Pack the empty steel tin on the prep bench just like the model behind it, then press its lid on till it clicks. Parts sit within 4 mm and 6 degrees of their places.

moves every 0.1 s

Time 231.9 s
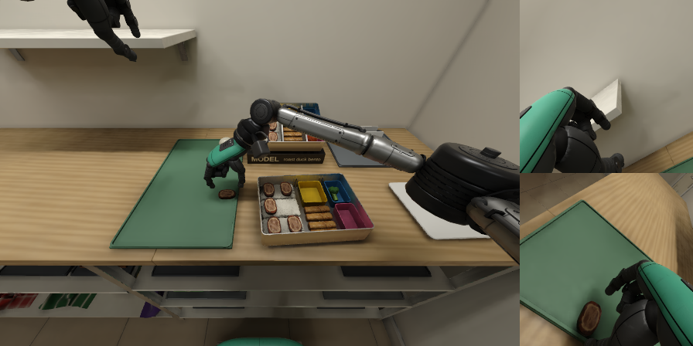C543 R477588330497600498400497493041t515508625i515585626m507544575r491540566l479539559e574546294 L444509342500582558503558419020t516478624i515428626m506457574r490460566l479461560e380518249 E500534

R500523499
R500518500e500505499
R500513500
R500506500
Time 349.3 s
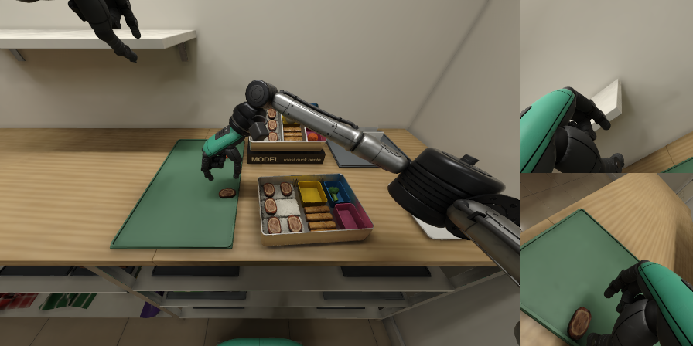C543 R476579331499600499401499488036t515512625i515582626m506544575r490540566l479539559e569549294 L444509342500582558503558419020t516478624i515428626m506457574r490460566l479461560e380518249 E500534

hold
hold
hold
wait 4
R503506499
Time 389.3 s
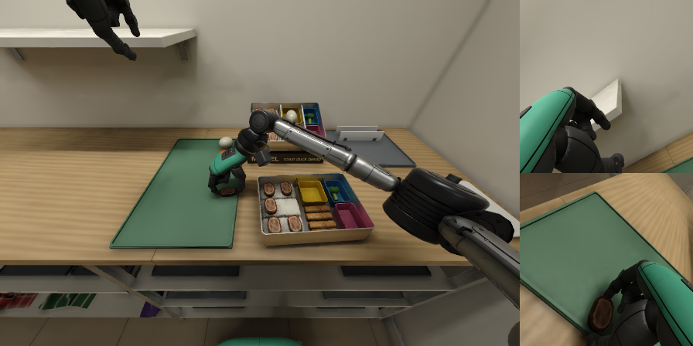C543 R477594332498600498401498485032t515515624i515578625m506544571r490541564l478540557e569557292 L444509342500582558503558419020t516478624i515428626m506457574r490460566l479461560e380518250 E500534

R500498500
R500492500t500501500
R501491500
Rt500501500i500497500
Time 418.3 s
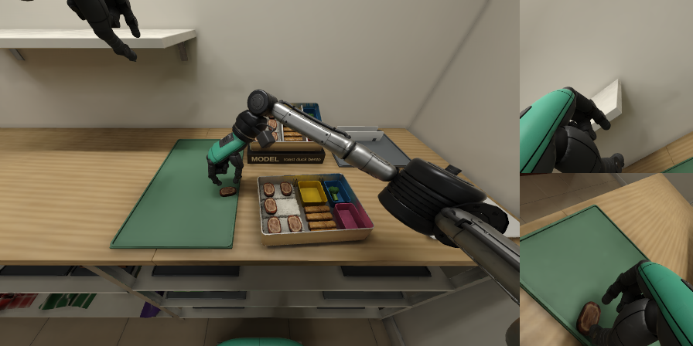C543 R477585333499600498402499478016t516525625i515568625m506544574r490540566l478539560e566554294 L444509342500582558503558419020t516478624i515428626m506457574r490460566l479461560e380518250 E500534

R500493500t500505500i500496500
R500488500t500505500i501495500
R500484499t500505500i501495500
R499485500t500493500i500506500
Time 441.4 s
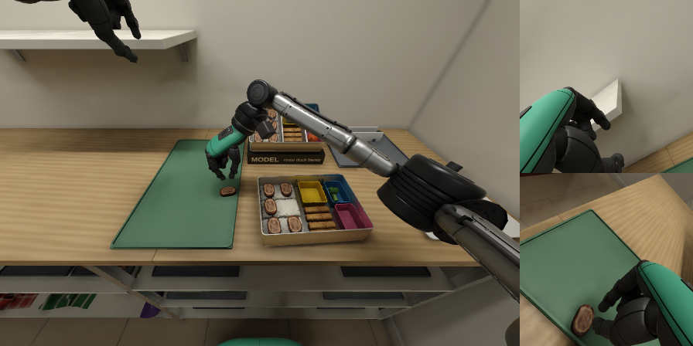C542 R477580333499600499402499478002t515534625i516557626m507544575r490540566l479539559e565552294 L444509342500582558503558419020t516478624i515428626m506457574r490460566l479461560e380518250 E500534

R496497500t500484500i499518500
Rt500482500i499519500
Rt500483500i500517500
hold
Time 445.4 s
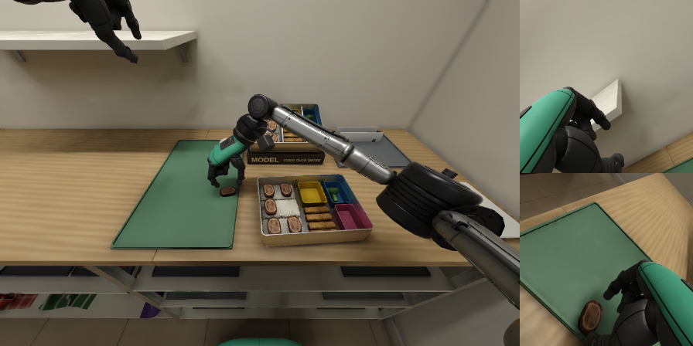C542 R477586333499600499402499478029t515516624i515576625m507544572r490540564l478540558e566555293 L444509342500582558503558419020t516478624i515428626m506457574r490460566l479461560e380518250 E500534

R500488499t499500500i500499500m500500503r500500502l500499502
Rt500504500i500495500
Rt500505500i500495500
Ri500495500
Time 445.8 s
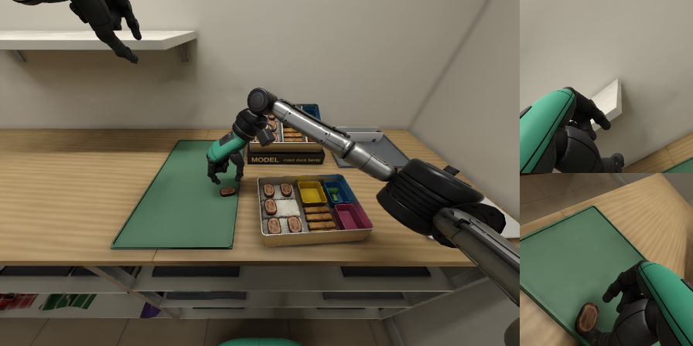C542 R477584333499600499402499478023t515520624i515572625m507544574r490540566l478539559e566554294 L444509342500582558503558418020t516478624i515428626m506457574r490460566l479461560e380518249 E500534

Rt500504500i500495500
Rt500504500i500495500
Rt500504500i500495500
Rt500504500i500495500
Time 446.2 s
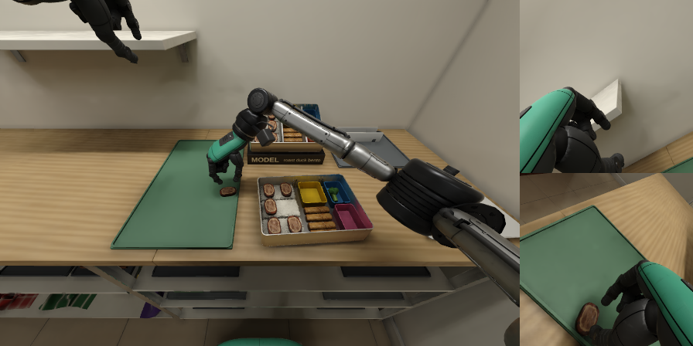C542 R477585333499600499402499478016t515524624i515566626m507544574r490540566l478539559e566554294 L444509342500582558503558419020t516478624i515428626m506457574r490460566l479461560e380518250 E500534

R500499500t500505500i500495500
R500496500t500505500i500494500
R500492500t500505500i501494500
R500489499t500505500i501494500
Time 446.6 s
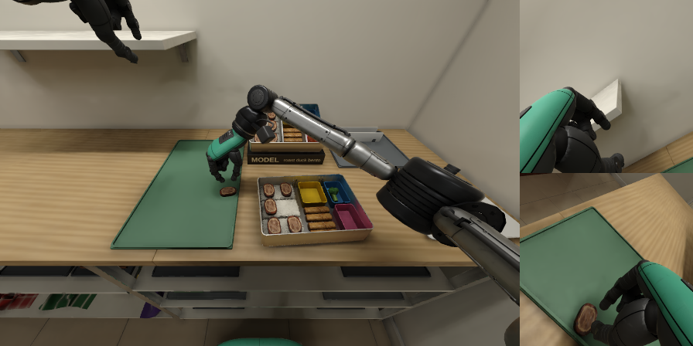C542 R477583334499600499402499478007t515530624i516559626m507544574r490540566l478539559e565553294 L444509342500582558503558419020t516478624i515428626m506457574r490460566l479461560e380518250 E500534

R500487499t499500500i500501500
R498490500t500493500i499511500
R496495501t500487500i499517500
R496500501t500483500i499520500
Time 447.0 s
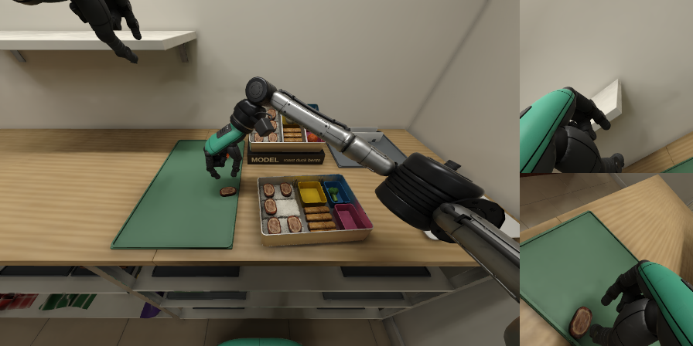C542 R476580334499600499402499478020t515522625i515571626m507544575r490540566l478539559e564552295 L444509342500582558503558419020t516478624i515428626m506457574r490460566l479461560e380518250 E500534

Rt500483500i500518500
R500500500
hold
hold
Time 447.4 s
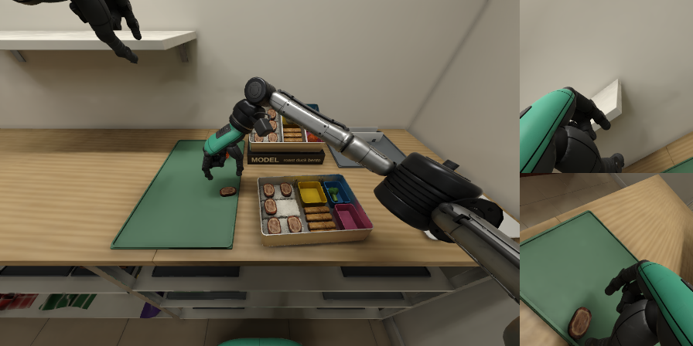C542 R476580334499600499402499478041t515508625i515585626m507544575r490540566l478539559e564552295 L444509342500582558503558419020t516478624i515428626m506457574r490460566l479461560e380518250 E500534

hold
R503506500
R505513500500500501500
R504519500
R502522500
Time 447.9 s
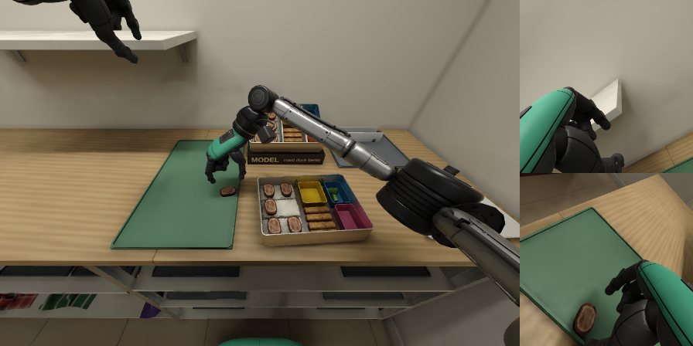C542 R477584334498600499402498478042t515508625i515585626m507544575r490540566l478539559e565554294 L444509342500582558503558419020t516478624i515428626m506457574r490460566l479461560e380518250 E500534

R500524499
R500524499
R500519500
R501513500
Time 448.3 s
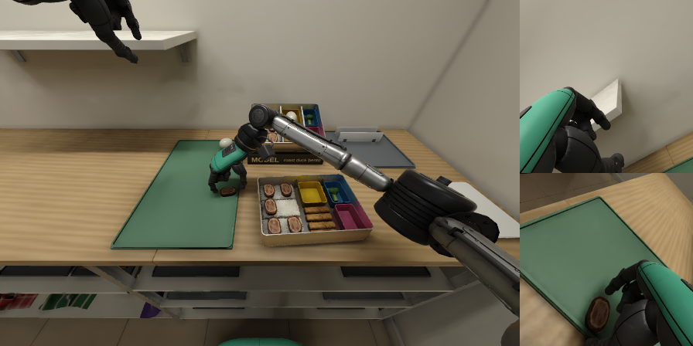C542 R477594334498600499402498478042t515508625i515585626m507544575r490540566l478539559e566559292 L444509342500582558503558419020t516478624i515428626m506457574r490460566l479461560e380518250 E500534

R500506500
hold
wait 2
R500500500t500503500i500499500
Rt500505500i500497500
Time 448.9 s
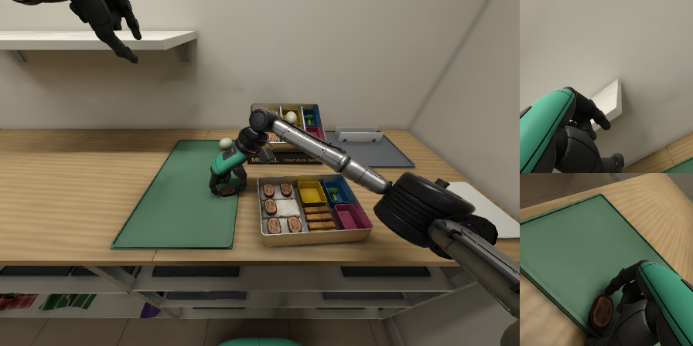C542 R477595334498600499402498478040t515509625i515585626m507544575r490540566l478539559e566560292 L444509342500582558503558419020t516478624i515428626m506457574r490460566l479461560e380518250 E500534

Rt500505500
Rt500504500i500496500
Rt500503500
Rt500503500i500496500
Rt500503500
Rt500499500i500496500
Rt500498500i500496500
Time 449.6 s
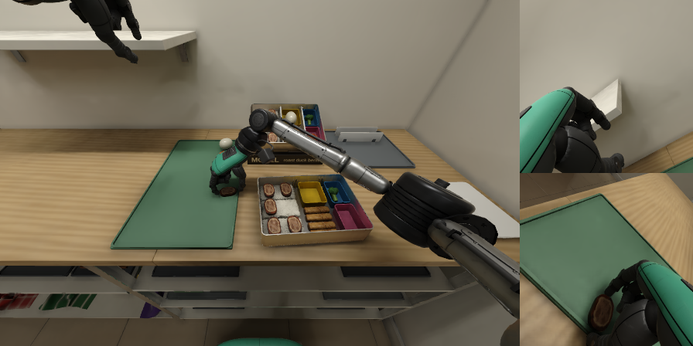C542 R477595334498600499402498478034t515514625i515582626m507544575r490540566l478539559e566560292 L444509342500582558503558419020t516478624i515428626m506457574r490460566l479461560e380518250 E500534

Ri500496500
Ri500495500
hold
Ri500495500
Rt500502500i500498500m500500499
Rm500500498r500500499l501501499
Rt500503500r500500498l501501498
Ri500497500m500500498
hold
Ri500497499
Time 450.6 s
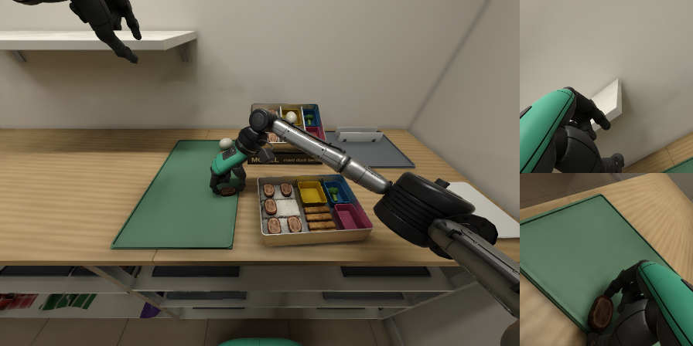C542 R477595334498600499402498478033t515515625i515580626m507544572r490540564l479540558e566560292 L444509342500582558503558419020t516478624i515428626m506457574r490460566l479461560e380518250 E500534

hold
hold
R500494500
R500487500
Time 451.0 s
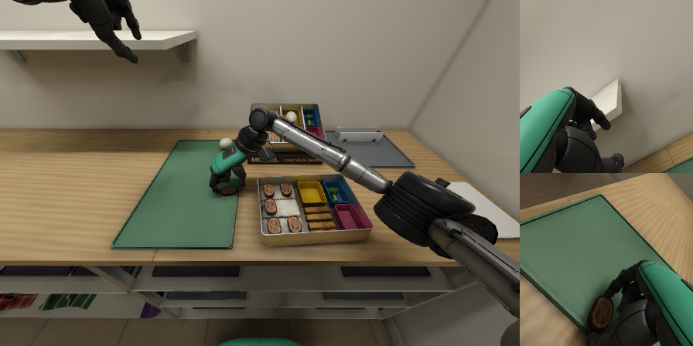C542 R477594334498600499402498478031t515515625i515579625m507544572r490540564l479540558e566559292 L444509342500582558503558419020t516478624i515428626m506457574r490460566l479461560e380518250 E500534

R500478500500500499500r500501499e500487504
R500473500t500502499i501498500e499484505
R500477500i500498500
R499488499t499500500i500500501m500500503r500499503l500499502
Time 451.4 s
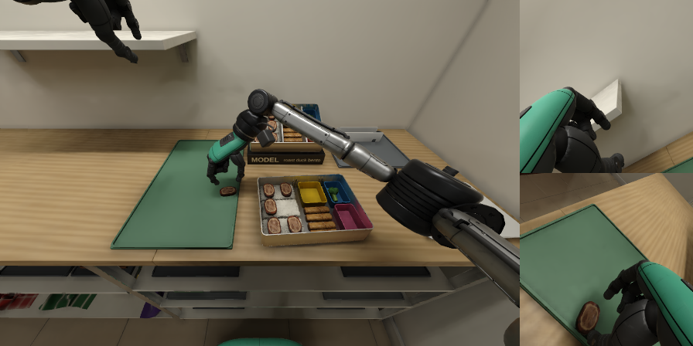C542 R477585334499600499402499478028t515517624i515577625m507544572r490541563l479540557e565554294 L444509342500582558503558419020t516478624i515428626m506457574r490460566l479461560e380518250 E500534

Rt500504500i500496500
Ri500495500
Ri500495500
Rt500504500i500496500
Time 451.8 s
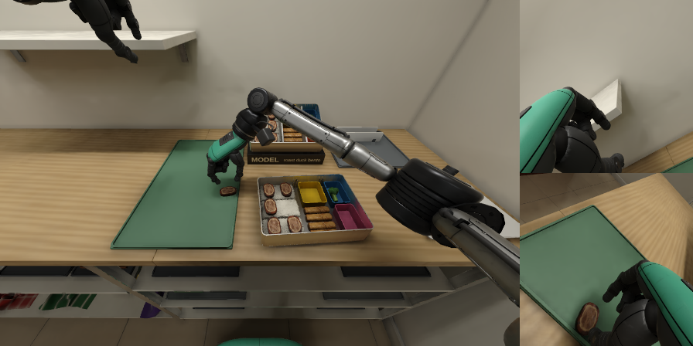C542 R477584334499600499402499478022t515521624i515572625m507544575r490540566l479539559e565554294 L444509342500582558503558419020t516478624i515428626m506457574r490460566l479461560e380518250 E500534

Ri500496500
Rt500503500i500495500
Rt500503500i500495500
Rt500504500i500495500
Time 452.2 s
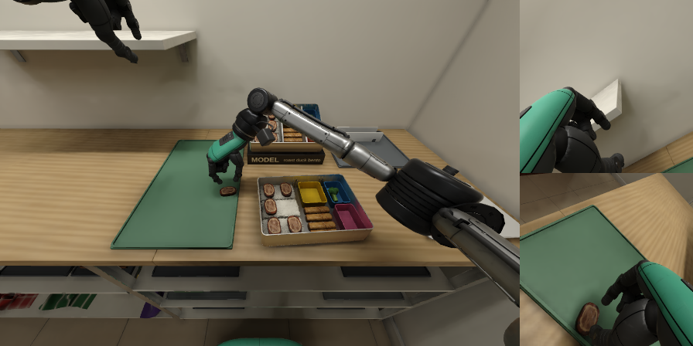C542 R477585334499600499402499478016t515524624i515567625m507544575r490540566l479539559e565554294 L444509342500582558503558419020t516478624i515428626m506457574r490460566l479461560e380518250 E500534

R500497500i500495500
R500494500t499504500i500495500
R500490500t499504500i500495500
R500487499t500504500i501495500
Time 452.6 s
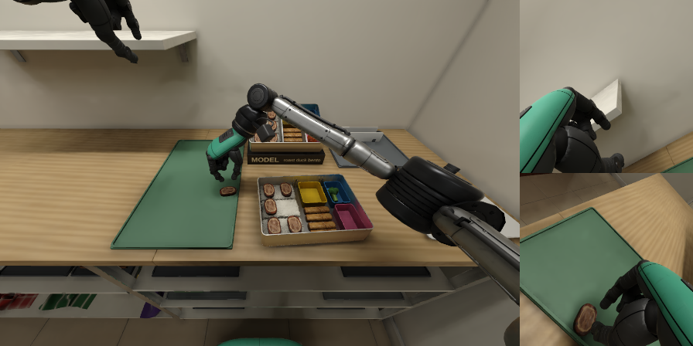C542 R477582334499600499402499478009t515529624i515561626m507544575r490540566l479539559e565553294 L444509342500582558503558419020t516478624i515428626m506457574r490460566l479461560e380518250 E500534

R499488500t500494500i500509500
R497493501t500488500i499516500
R496498501t500483500i499521500
R498500500t500484500i499517500
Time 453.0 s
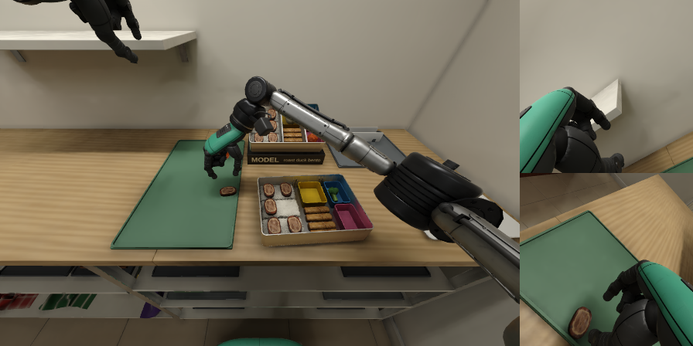C542 R476579334499600499402499478030t515516624i515578626m507544575r490540566l479539559e564552295 L444509342500582558503558419020t516478624i515428626m506457574r490460566l479461560e380518250 E500534

hold
Ri500505500
hold
hold
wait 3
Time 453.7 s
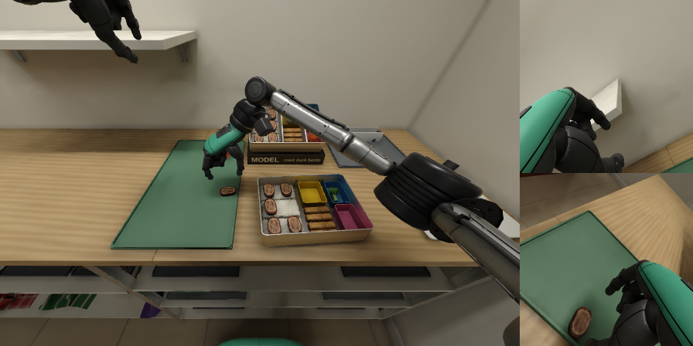C542 R476580334499600499402499478041t515508624i515585626m507544575r490540566l479539559e564552295 L444509342500582558503558419020t516478624i515428626m506457574r490460566l479461560e380518250 E500534

hold
R502506500500501500500
R503513500500501501500
R503520500500501501500
R501522500
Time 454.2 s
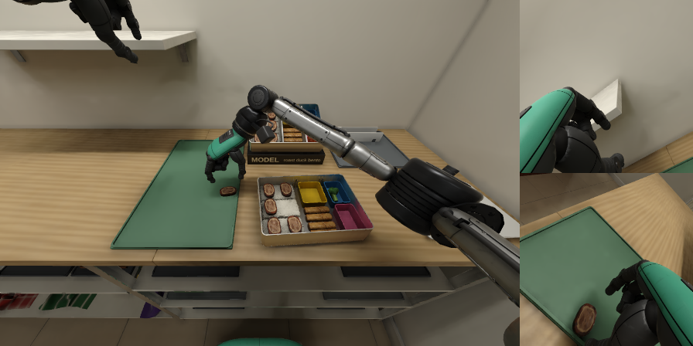C542 R477584334498600499402498479041t515508624i515585626m507544575r490540566l479539559e565554294 L444509342500582558503558419020t516478624i515428626m506457574r490460566l479461560e380518250 E500534

R501524499
R500523500
R500519500
R500513500
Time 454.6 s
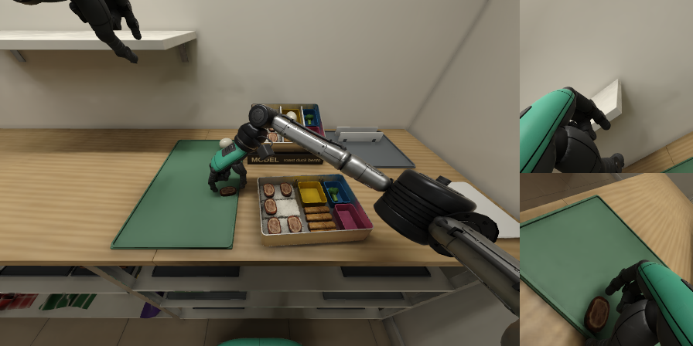C542 R477594334498600499402498479041t515508624i515585626m507544575r490540566l479539559e566559292 L444509342500582558503558419020t516478624i515428626m506457574r490460566l479461560e380518250 E500534

R500506499
hold
hold
R500500500t500506500i500497500
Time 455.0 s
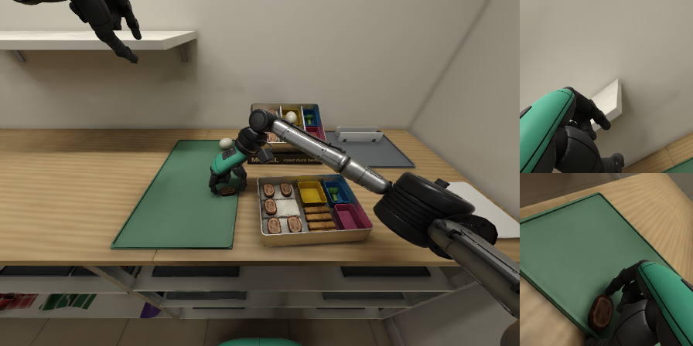C542 R477595334498600499402498479041t515508624i515585626m507544575r490540566l479539559e566560292 L444509342500582558503558419020t516478624i515428626m506457574r490460566l479461560e380518250 E500534

hold
Rt500506500
Rt500504500i500496500
Rt500498500
Rt500498500
Ri500496500
hold
Ri500496500
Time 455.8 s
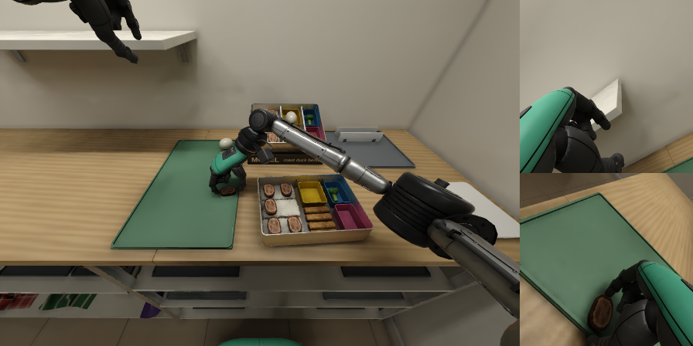C542 R477595334498600499402498479036t515512624i514581626m507544575r490540566l479539559e566560292 L444509342500582558503558419020t516478624i515428626m506457574r490460566l479461560e380518250 E500534

Ri501495500
hold
Ri501495500
Ri500494500
hold
Rt500502500i500498500m500500499r500501499
Ri501498499m500500498l500501499
Rt501503500i501497499m500500497r500501498l500501498
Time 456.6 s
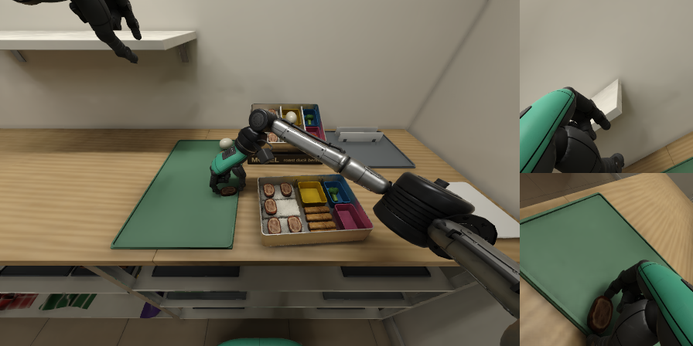C542 R477595334498600499402498479034t515513624i515579625m507544573r491541565l479539559e566560292 L444509342500582558503558419020t516478624i515428626m506457574r490460566l479461560e380518250 E500534

hold
Rt500502500
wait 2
R500495500
R500488500r499500499
R500478500e501487504
